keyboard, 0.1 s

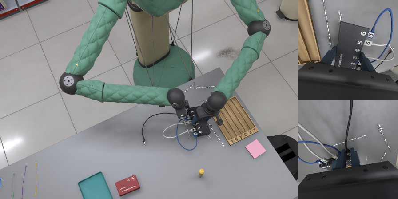R 76 1614 651, 21 98 1, -18 3 98, 15. L 163 1630 614, -31 94 -11, -90 -33 -28, 70. Camera 1692, -6 91 41, 100 6 0

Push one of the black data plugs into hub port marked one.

R> x15 L> x10
